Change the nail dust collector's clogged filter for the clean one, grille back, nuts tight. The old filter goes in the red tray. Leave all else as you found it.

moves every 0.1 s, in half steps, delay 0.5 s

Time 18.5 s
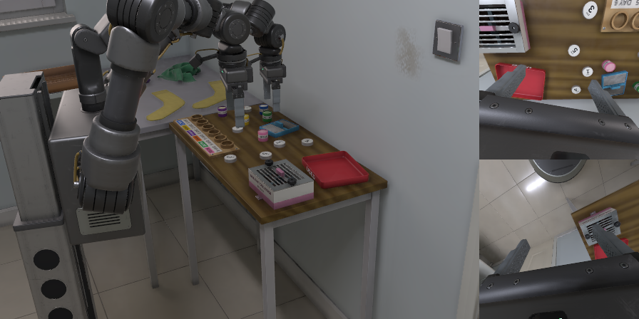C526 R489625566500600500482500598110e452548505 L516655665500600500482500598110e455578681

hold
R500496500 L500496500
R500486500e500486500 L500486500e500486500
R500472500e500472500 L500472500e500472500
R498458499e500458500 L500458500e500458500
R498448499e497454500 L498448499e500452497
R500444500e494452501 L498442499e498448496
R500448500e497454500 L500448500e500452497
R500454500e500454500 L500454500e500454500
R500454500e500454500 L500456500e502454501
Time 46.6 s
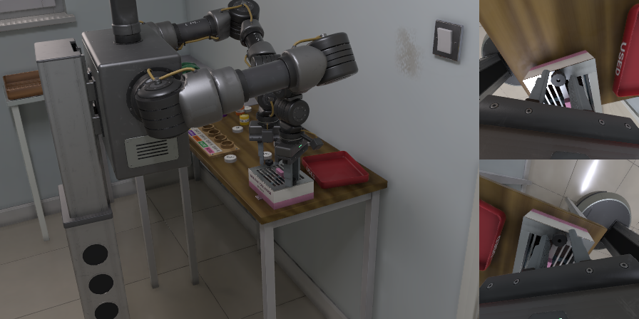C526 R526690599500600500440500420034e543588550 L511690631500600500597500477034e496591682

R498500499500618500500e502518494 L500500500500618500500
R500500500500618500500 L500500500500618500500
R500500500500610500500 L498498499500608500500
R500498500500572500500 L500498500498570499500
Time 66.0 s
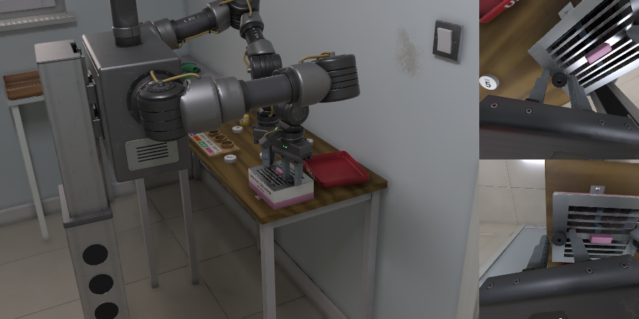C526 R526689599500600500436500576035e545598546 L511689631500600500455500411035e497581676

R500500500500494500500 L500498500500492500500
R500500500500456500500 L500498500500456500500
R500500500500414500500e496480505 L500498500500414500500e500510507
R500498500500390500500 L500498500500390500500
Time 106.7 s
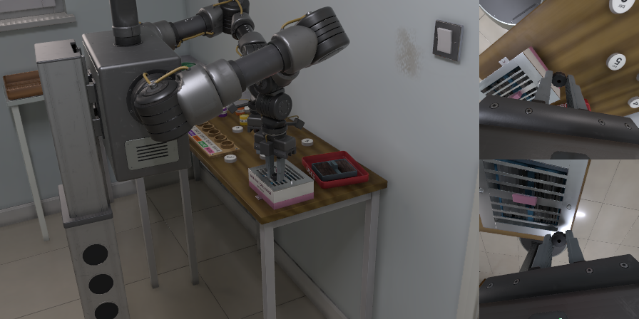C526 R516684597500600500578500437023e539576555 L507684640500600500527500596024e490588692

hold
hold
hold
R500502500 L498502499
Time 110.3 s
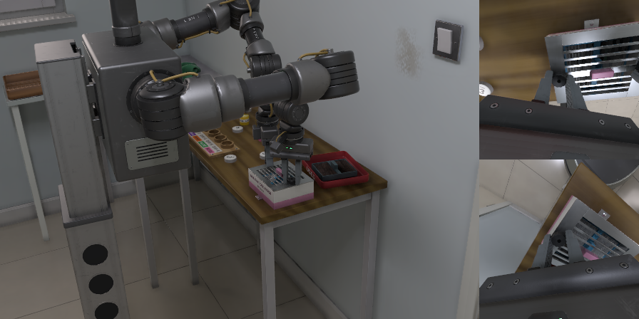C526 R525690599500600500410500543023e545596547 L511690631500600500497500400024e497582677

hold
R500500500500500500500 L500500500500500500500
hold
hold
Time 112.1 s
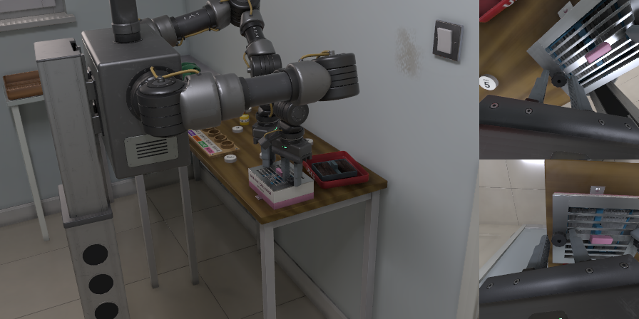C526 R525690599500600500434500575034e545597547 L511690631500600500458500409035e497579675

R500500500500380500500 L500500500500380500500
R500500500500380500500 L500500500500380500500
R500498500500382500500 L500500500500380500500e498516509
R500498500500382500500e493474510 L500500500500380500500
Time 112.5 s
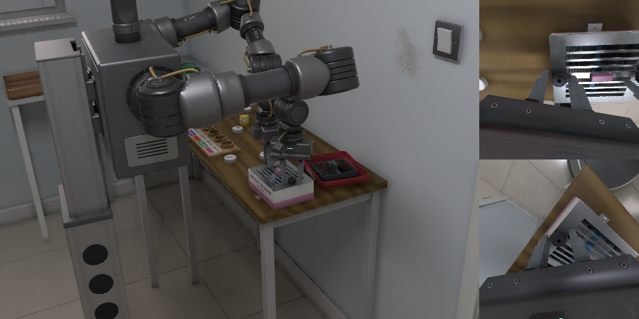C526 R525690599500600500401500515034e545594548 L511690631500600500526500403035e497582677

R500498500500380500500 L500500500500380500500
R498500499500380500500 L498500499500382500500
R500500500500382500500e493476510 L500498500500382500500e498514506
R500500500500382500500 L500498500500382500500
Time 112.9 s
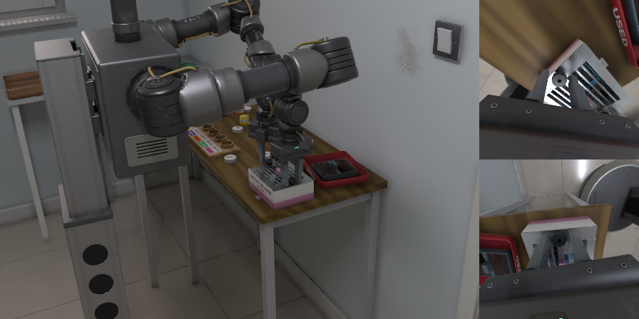C526 R525690599500600500420500439034e544590550 L511690631500600500588500452035e497586680

R500498500500382500500 L500500500500382500500
R498498499499382502500e490476513 L500500500500380500500e498516506
R500498500500382500500 L500500500500380500500
R500500500500398500500 L500500500500398500500
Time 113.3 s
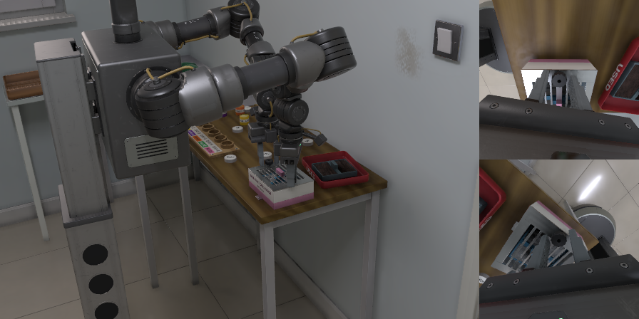C526 R525690599500600500488500401034e542585552 L511690631500600500596500530035e496590681

R500500500500438500500 L498500499500440500500
L500500500500476500500
hold
hold
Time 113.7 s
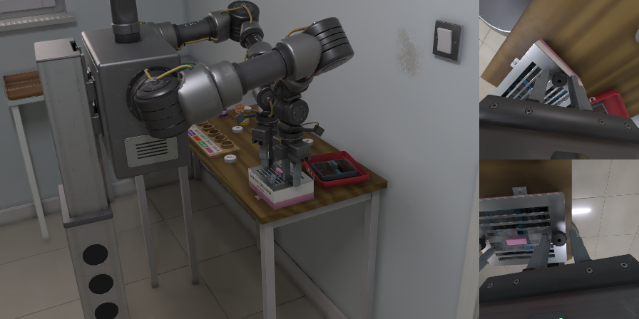C526 R525689599500600500563500422034e541581554 L511689631500600500545500589035e496593683

R500500500500500500486 L500498500500502500486
hold
hold
hold
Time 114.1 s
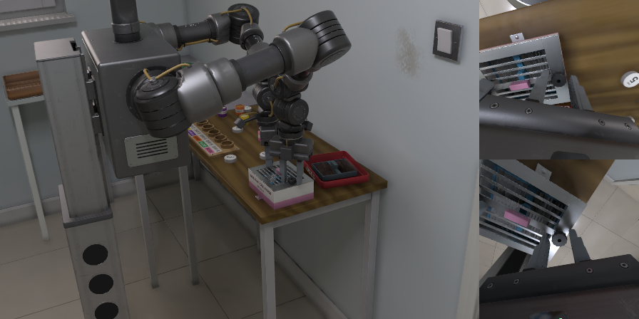C526 R525689599500600500591500459034e539578555 L511689631500600500500500600035e496595683

hold
hold
R498500499500504500500 L500500500500502500500
R498500499500536500500 L500500500500536500500e502488494
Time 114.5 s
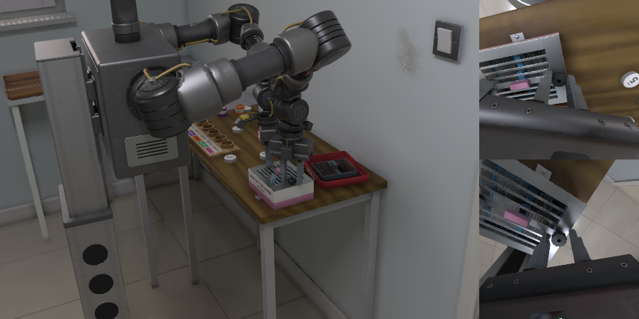C526 R526689599500600500591500460034e539578555 L511689631500600500500500600024e496595683

R498500499500578500500 L500500500500578500500
R498500499500610500500e508518489 L500500500500610500500
R500500500500618500500 L500500500500618500500
R500500500500620500500 L500500500500620500500
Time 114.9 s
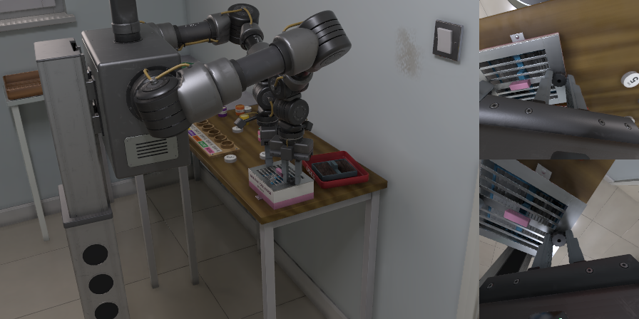C526 R526689599500600500591500459023e539578555 L511689631500600500500500600024e496595683

R500500500500620500500e510522487 L500500500500620500500e503480490
R500500500500620500500 L500500500500620500500
R500500500500618500500 L500500500500618500500
R500500500500618500500e506522492 L500500500500618500500
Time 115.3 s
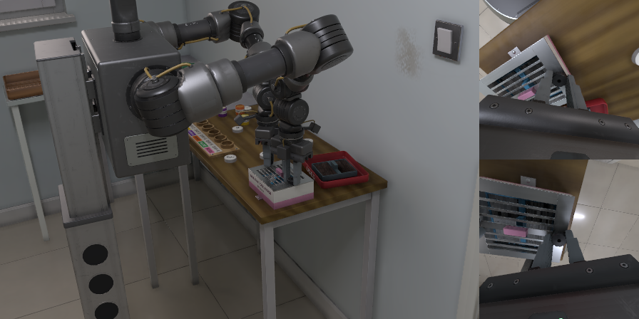C526 R526689599500600500566500425023e541581554 L511689631500600500541500591024e496592683

R500500500500618500500 L500500500500618500500
R500500500500618500500 L500500500500618500500e502480491
R500500500500620500500 L500500500500620500500
R500500500500618500500e504518491 L500500500500620500500
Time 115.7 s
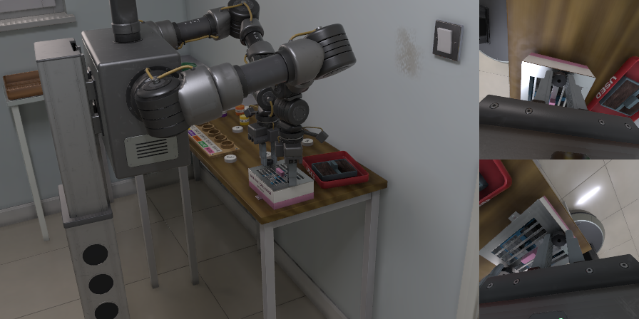C526 R526689599500600500492500400023e542585552 L511689631500600500594500533024e496589681

R500500500500618500500 L500500500500620500500e502480487
R500500500500618500500 L500500500500620500500
R500500500500618500500 L500500500500618500500
R500500500500620500500 L500500500500618500500
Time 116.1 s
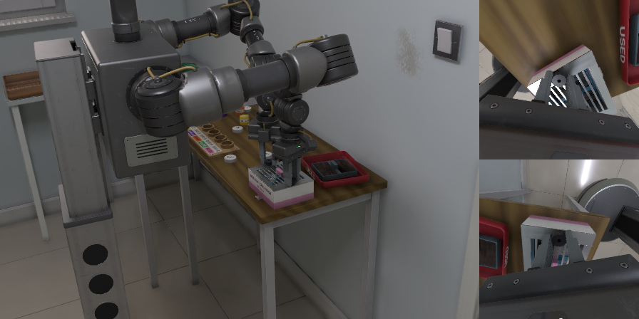C526 R526689599500600500423500436023e544589549 L511689631500600500590500456024e497586680

R500500500500616500500 L500500500500616500500e502482484
R500500500500584500500 L500500500500584500500
R500500500500540500500 L500500500500542500500
hold
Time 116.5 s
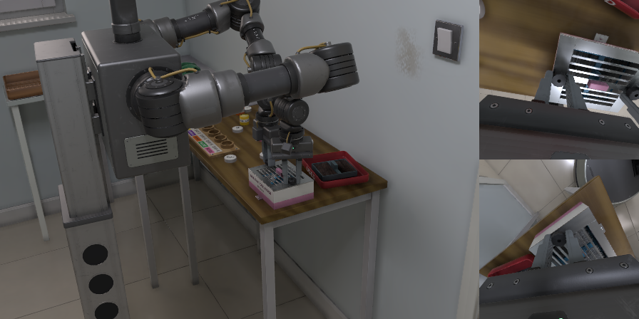C526 R525690599500600500400500510023e545593548 L511690631500600500530500405024e497582677

hold
hold
R500500500500500500511 L500500500500498500511
hold
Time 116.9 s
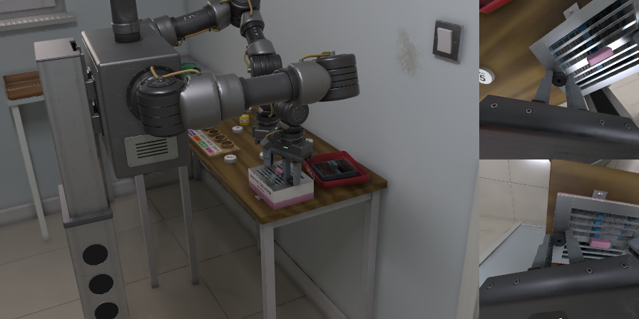C526 R525690599500600500432500574023e545598547 L511690631500600500460500408024e497579675

hold
hold
hold
hold
R500500500500484500500 L498500499500484500500
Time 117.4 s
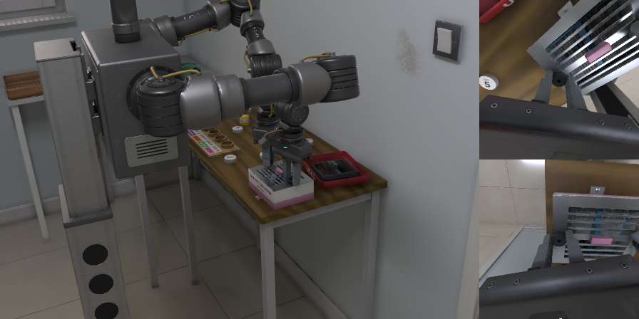C526 R525690599500600500436500576023e545598546 L511690631500600500455500411024e497579675

R500500500500442500500e498482506 L498500499500444500500
R500500500500404500500 L500500500500404500500
R499498502500386500500 L499500502500384500500
R497500500500382500500 L499500502500382500500e496514512
R500500500500382500500e494474511 L500500500500382500500
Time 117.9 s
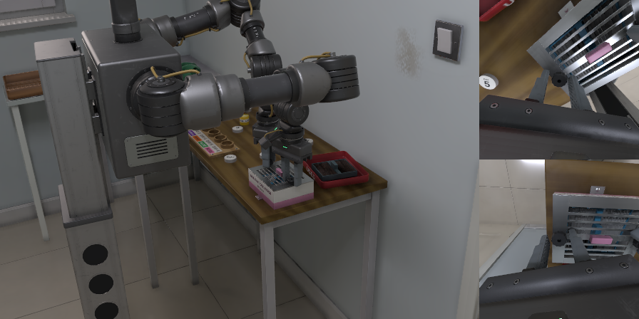C526 R526690599500600500436500576034e545598546 L511690631500600500456500410035e497579675

R500500500500382500500 L501498498501382498500
R501498498500382500500 L500498500500382500500
R498500499500382500500 L499500502500382500500
R500498500500382500500 L499500502500380500500e498518506
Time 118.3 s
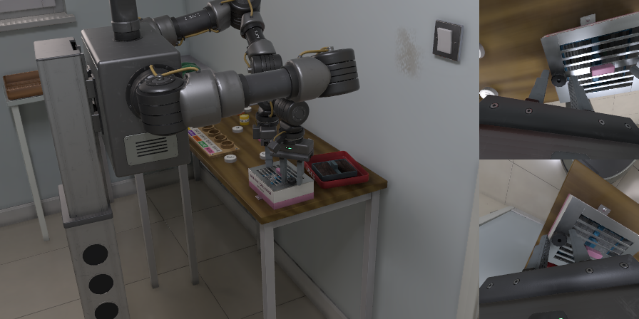C526 R525690599500600500406500534034e545595548 L511690631500600500507500400035e497582677

R500500500500380500500e493476510 L500500500500380500500
R500500500500382500500 L498500499500382500500
R500498500500380500500 L500500500500380500500
R500500500500382500500e493476510 L500500500500380500500e499516504
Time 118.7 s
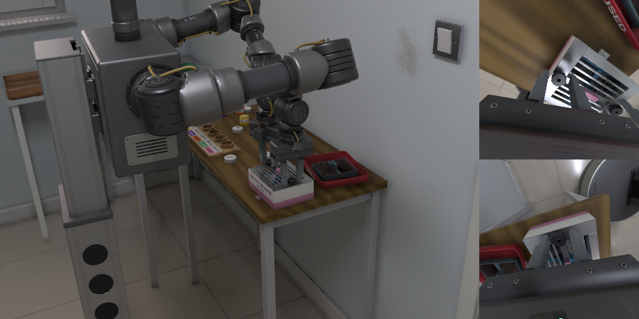C526 R525690599500600500410500456034e544590549 L511689631500600500576500435035e497585679

R500500500502382501500 L500500500500380500500
R498500499502380501500 L500500500500380500500
R498498499500382500500e489478514 L500500500500382500500
R500500500500382500500 L501500498500382500500
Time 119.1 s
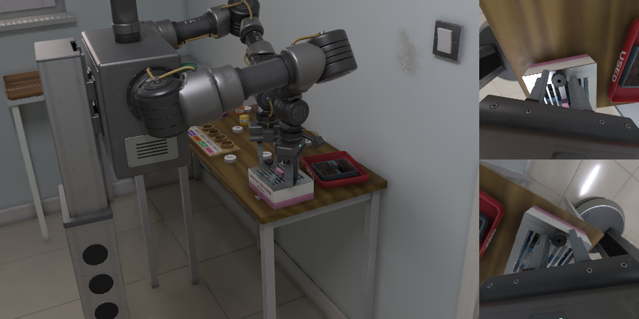C526 R525690599500600500469500405034e543586551 L511689631500600500600500510035e496588681

R502500501500398500500 L500500500500398500500e499512504
R500500500500438500500 L500500500500438500500
hold
L498500499
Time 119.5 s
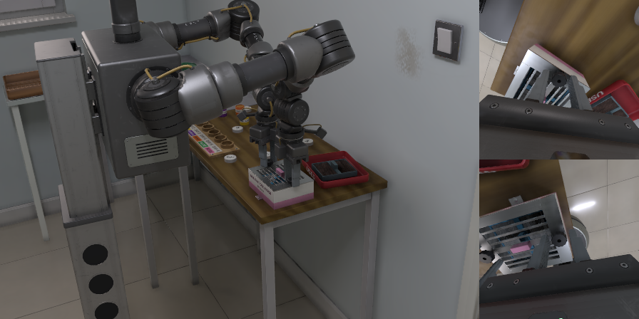C526 R525690599500600500546500411034e541582553 L511690631500600500562500578035e496592682

hold
hold
hold
R500500500500500500486 L500500500500500500486
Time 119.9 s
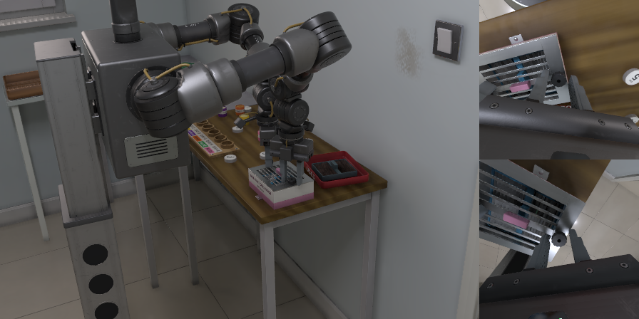C526 R525690599500600500591500458034e540579555 L511690631500600500501500600035e496594683

hold
hold
hold
hold
hold
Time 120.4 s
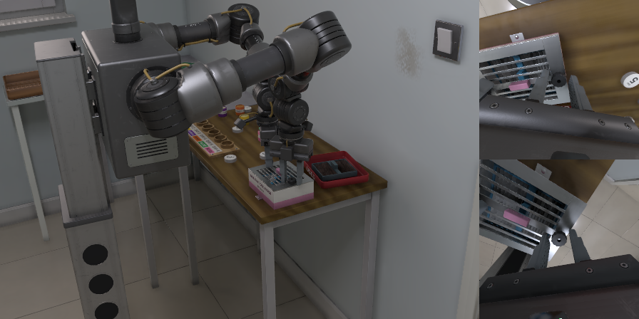C526 R525690599500600500591500459034e540579555 L511690631500600500500500600035e496594683

R500500500500518500500 L500500500500518500500
R500500500500558500500e504506495 L500500500500558500500
R500500500500596500500 L500500500500596500500
R500500500500614500500 L500500500500616500500e502482494
R500500500500618500500 L500500500500618500500
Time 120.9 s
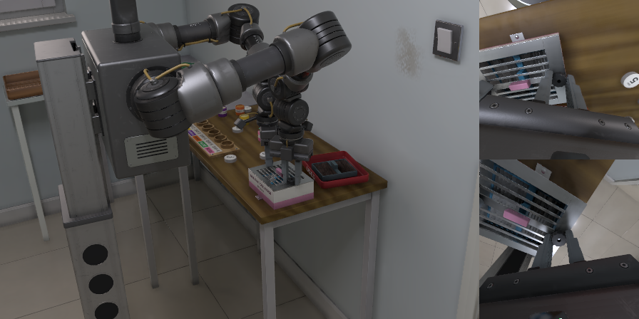C526 R525690599500600500591500459024e540579555 L511690631500600500500500600024e496594683

R500500500500620500500 L500500500500620500500e503478490
R500500500500620500500 L500500500500620500500
R500500500500618500500e506520492 L500500500500620500500
R500500500500618500500 L500500500500618500500
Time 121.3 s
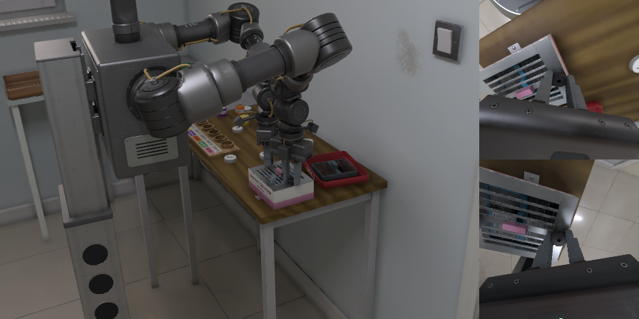C526 R525690599500600500573500432024e540580554 L511690631500600500532500595024e496593683

R500500500500618500500 L500500500500620500500
R500500500500620500500e506522492 L498500499500620500500e501480488
R500500500500620500500 L498500499500620500500
R500500500500618500500 L498500499500618500500
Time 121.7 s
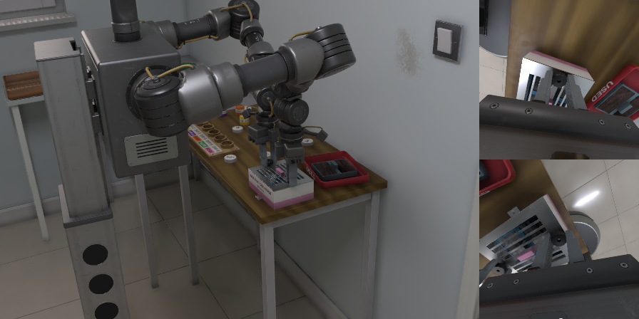C526 R525690599500600500502500400024e542585552 L511690631500600500590500543024e496590681

R500500500500618500500 L498500499500618500500
R500500500500620500500e504518495 L498500499500620500500e503480482
R500500500500618500500 L498500499500618500500
R498500499500618500500 L498500499500618500500
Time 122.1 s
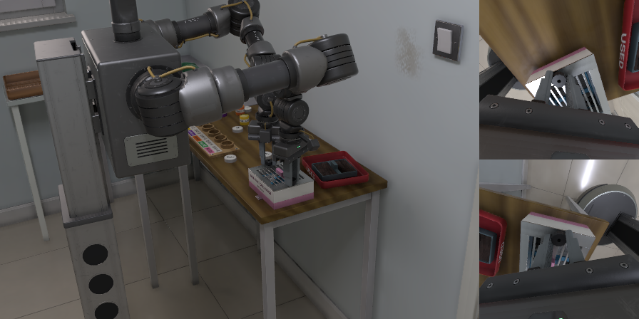C526 R525690599500600500430500428024e544589550 L511690631500600500594500465024e497587680

R498500499500618500500 L498500499500620500500
R498500499500602500500 L497500500500602500500
R498500499500562500500e501504498 L499498502500562500500
hold
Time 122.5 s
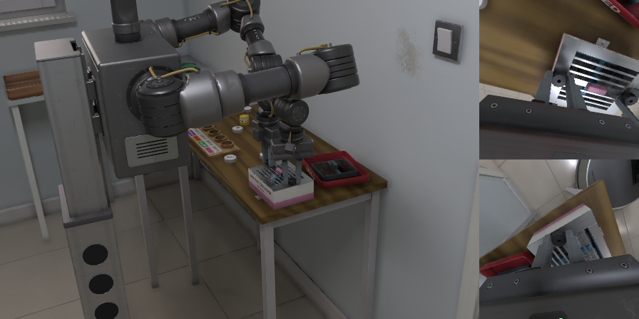C526 R525690599500600500400500501024e545594548 L511690631500600500540500408024e497583678

hold
hold
R498500499500498500511 L499498502500498500511
hold
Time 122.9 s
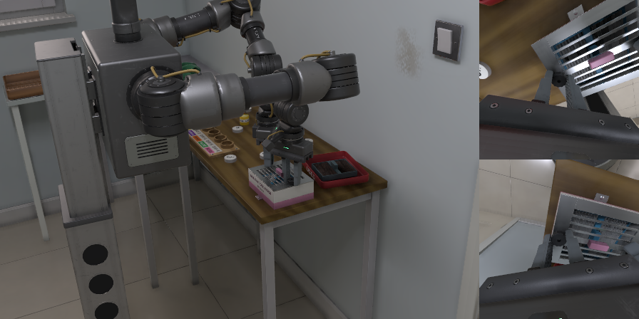C526 R526690599500600500428500569024e545598547 L511690631500600500465500406024e497580676

hold
hold
L500500500
hold
R500500500500484500500 L501500498500484500500e500498497
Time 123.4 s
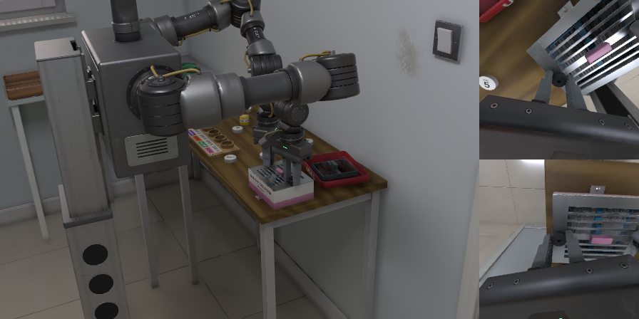C526 R526690599500600500436500577024e545597547 L511690631500600500455500411024e497580675

R500498500500444500500 L500500500500444500500
R500498500500406500500 L498500499500404500500
R500498500500386500500 L498500499500384500500e499516512
R499500502500382500500 L500500500500382500500
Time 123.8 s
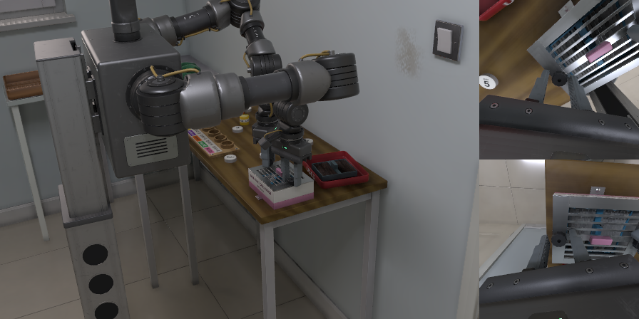C526 R525690599500600500435500576035e545597547 L511690631500600500456500410035e497580676

R500500500500380500500e494474511 L500500500502382501500
R500500500500380500500 L500500500500380500500
R500500500500380500500 L500498500501380498500e498512509
R500500500500382500500 L500500500500380500500
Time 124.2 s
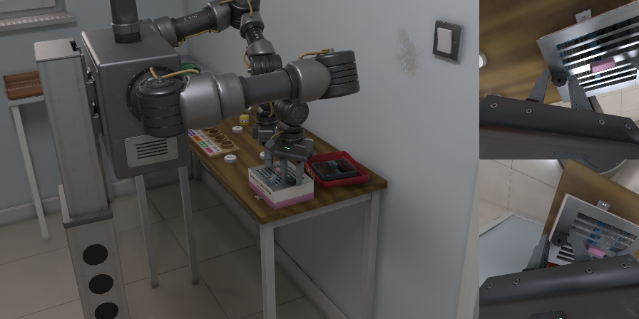C526 R525690599500600500410500543035e545596547 L511690631500600500497500400035e497581677

R500498500500382500500 L500500500500382500500
R501500498500380500500e492476514 L500500500500380500500
R500500500500380500500 L500500500500380500500
R500500500500382500500 L500500500500382500500e499514504
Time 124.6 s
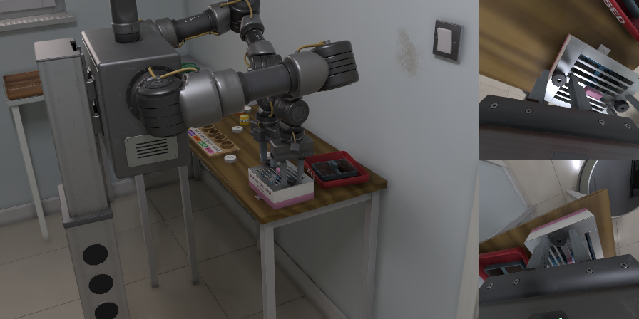C526 R525690599500600500406500465035e544592549 L511690631500600500570500428035e497584679

R498500499500382500500 L500500500500380500500
R500498500500382500500e490476513 L500500500500380500500
R498498499500382500500 L498500499499382502500
R500500500502382501500e490474513 L500500500500382500500e496514505
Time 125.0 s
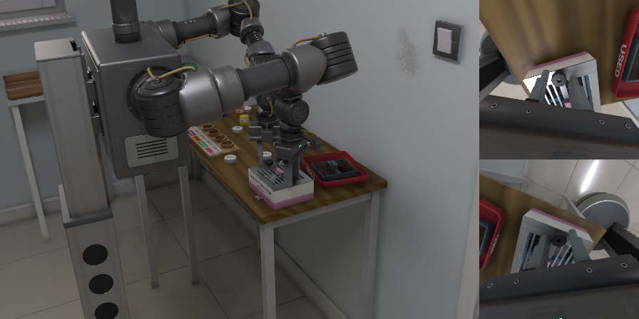C526 R526690599500600500460500408035e543588550 L511690631500600500600500500035e496588681

R500500500502382501500 L500500500500382500500
R500500500500398500500 L500500500500398500500
R500500500500438500500 L498500499500438500500
hold
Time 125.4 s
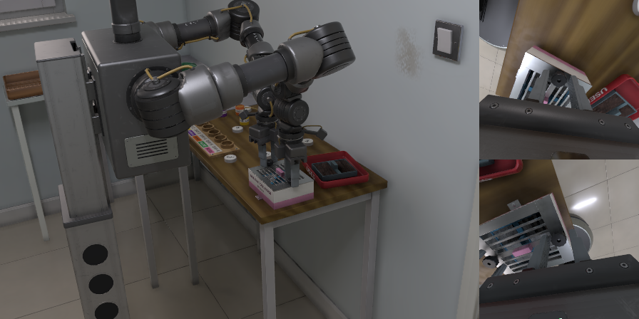C526 R526690599500600499537499407035e542583553 L511690631500600500569500572035e496591682

hold
hold
R498498499500500500484 L501500498500500500484
hold
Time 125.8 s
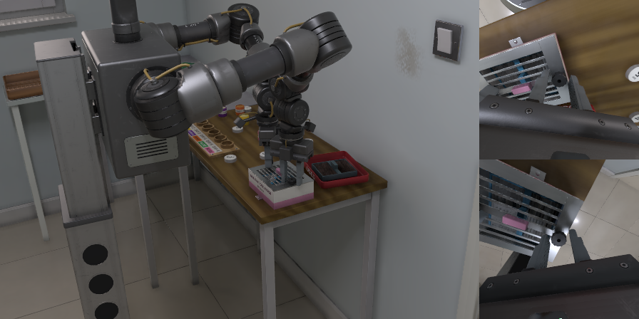C526 R525690599500600500589500455035e540579555 L511690631500600500504500600035e496594683

R500500500
hold
hold
hold
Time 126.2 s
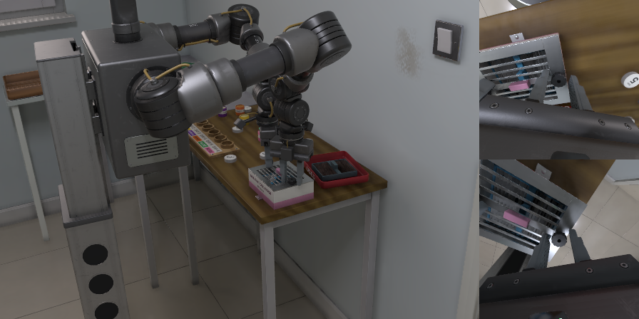C526 R525690599500600500591500459035e540579555 L511690631500600500500500600035e496595683

R500500500500516500495 L500500500499516502495
R500500500500558500500 L500500500500558500500e502484494
R500500500500596500500 L500500500500596500500
R500500500500614500500e510518487 L500500500500616500500
R500500500500618500500 L500500500500618500500
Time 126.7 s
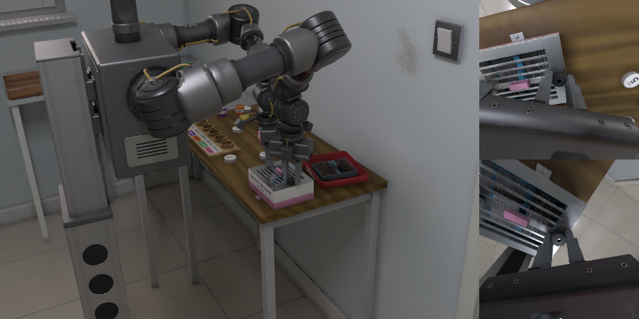C526 R525690599500600500591500459023e540578555 L511690631500600500500500600023e496595683

R500500500500618500500 L500500500500618500500
R500500500500618500500 L500500500500618500500e503482490
R500500500500618500500 L500500500500618500500
R500500500500618500500e505518494 L499500502500618500500
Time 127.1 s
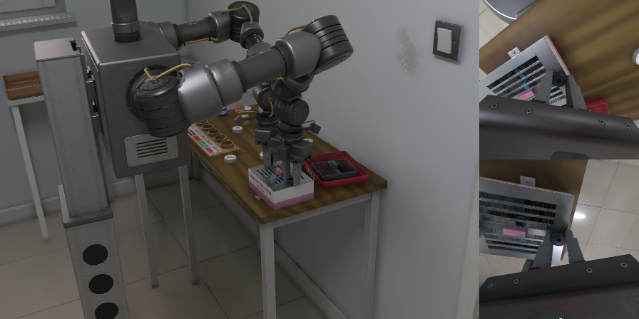C526 R525690599500600500566500425023e541580554 L511690631500600500542500591023e496593683

R500500500500620500500 L499500502500620500500
R500500500500618500500 L500500500500620500500
R500500500500618500500 L500500500500620500500e502478487
R500500500500618500500 L500500500500618500500
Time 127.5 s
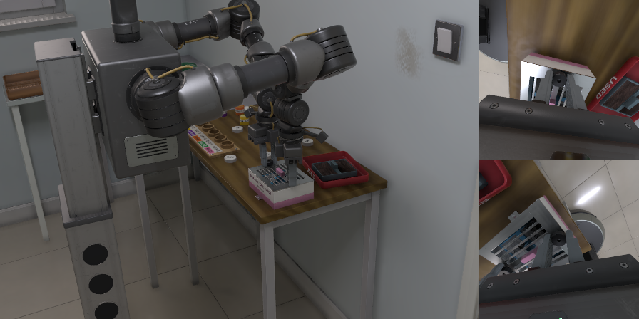C526 R525690599500600500493500400023e542585551 L511690631500600500594500534023e496590681

R500500500500620500500e502518497 L500500500500618500500
R500500500500620500500 L500500500500618500500
R500500500500618500500 L500500500500618500500
R500500500500606500500 L500500500500608500500
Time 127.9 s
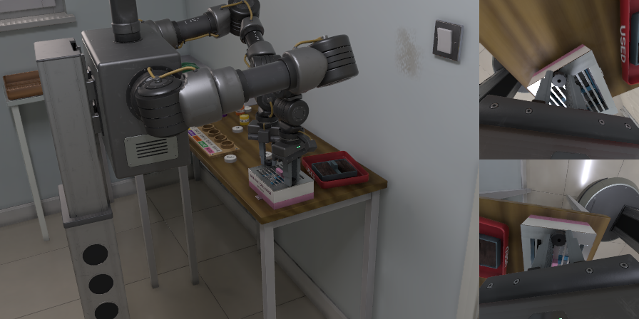C526 R525690599500600500424500436023e544589550 L511690631500600500590500456023e497587680

R498500499500580500500 L500500500500582500500
R498500499500556500500 L500500500500556500500
R498500499500542500500e500502500 L500500500500542500500e499488494
R498500499500540500500 L500498500500540500500
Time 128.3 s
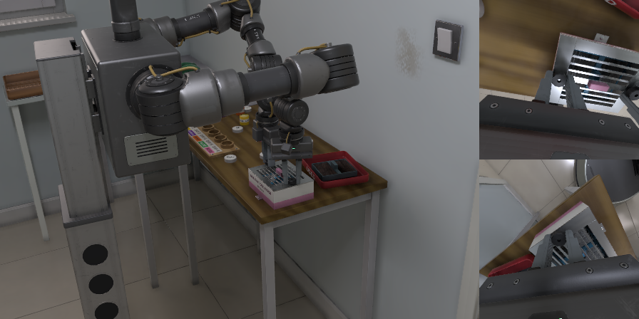C526 R525690599500600500401500510023e545593548 L511690631500600500531500405023e497583678

R498500499500538500500 L500498500500540500500
R498500499500532500500 L500498500501534498500
R498500499500520500500
L500498500500506500500
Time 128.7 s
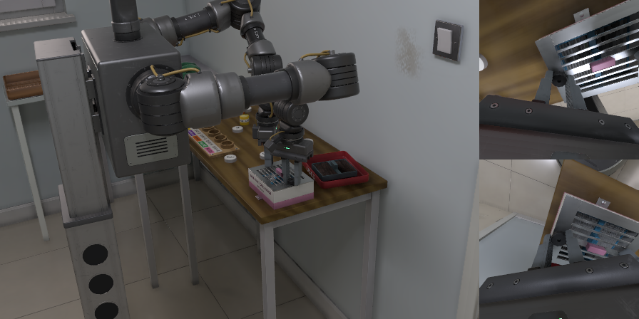C526 R526690599500600500418500558023e545597547 L511690631500600500480500402023e497581676

hold
hold
R498500499500498500511 L500498500500500500511
hold
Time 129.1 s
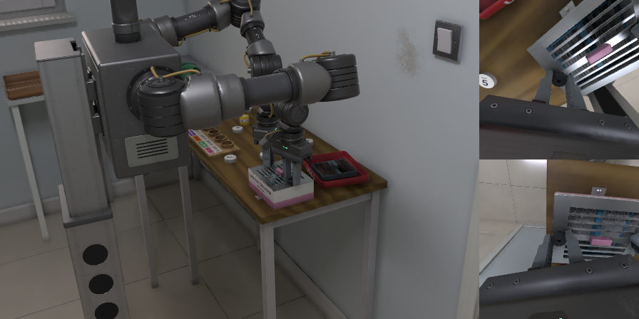C526 R526690599500600500434500575023e545598547 L511690631500600500456500410023e497580675

hold
R500500500 L498500499
R500500500500498500500 L498500499500496500500
R500500500500464500500 L500502500500464500500
R500500500500422500500 L500500500500422500500
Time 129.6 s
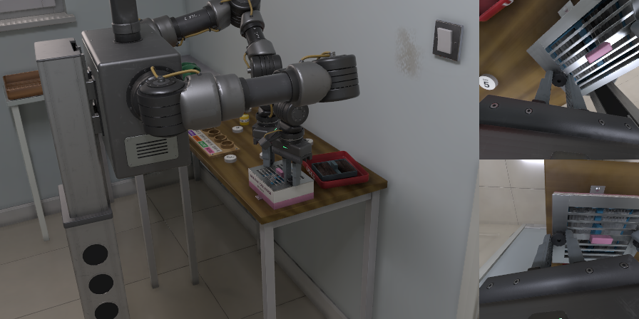C526 R526690599500600500436500577023e545598547 L511690631500600500455500410026e497580675

R500500500500392500500e496476509 L499500502500392500500e498514509
R500500500500384500500 L499500502500384500500
R500498500500382500500 L500500500500382500500
R500498500500380500500 L500500500500382500500
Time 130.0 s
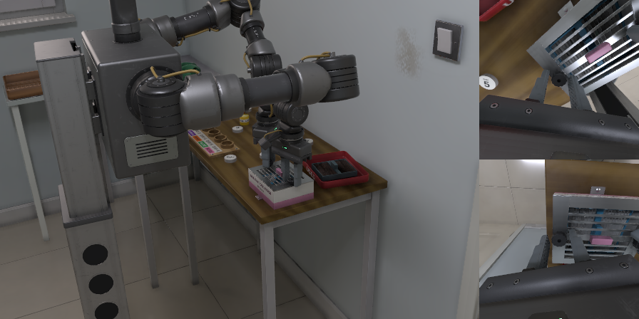C526 R525690599500600500435500576034e545598547 L511690631500600500456500410034e497580675

R500500500500382500500e494476511 L500500500500382500500e498514509
R499500502500382500500 L500500500500382500500
R500498500500382500500 L498500499502382501500
R500500500500382500500 L498500499502382501500
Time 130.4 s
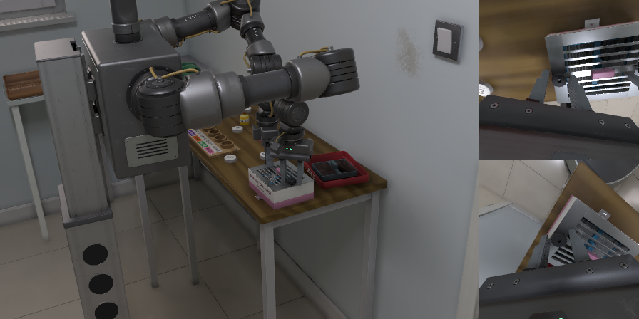C526 R525690599500600500403500525034e545595548 L511690631500600500516500401034e497582677

R500500500500382500500e492476511 L500500500500382500500e500514507
R500500500500382500500 L500500500500382500500
R500498500500382500500 L500500500500382500500
R500498500500382500500e492476511 L500500500500382500500
